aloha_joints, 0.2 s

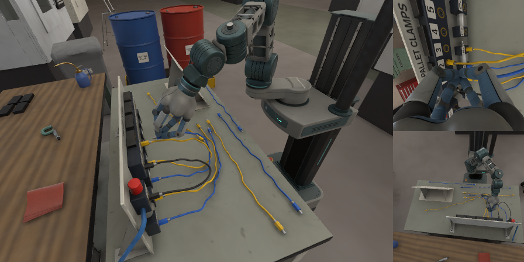R joints 17 -60 21 91 33 37 -115, 692 173 245, 59 -6 -81, -51 75 -42, 6, tips 0 -9 156, 14 0 155, 0 16 155, -8 0 157. Torso joints 583. Base. Camera 693 653 632, -18 -74 -65, -96 28 -6
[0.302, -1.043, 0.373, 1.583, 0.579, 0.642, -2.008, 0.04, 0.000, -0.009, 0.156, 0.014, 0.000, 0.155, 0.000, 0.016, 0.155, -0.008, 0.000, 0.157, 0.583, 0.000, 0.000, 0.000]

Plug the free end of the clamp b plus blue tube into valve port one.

[0.291, -0.998, 0.434, 1.519, 0.478, 0.617, -2.055, 0.00, 0.000, 0.015, 0.139, -0.017, 0.000, 0.132, 0.000, -0.014, 0.133, 0.029, 0.000, 0.127, 0.583, 0.000, 0.000, 0.000]
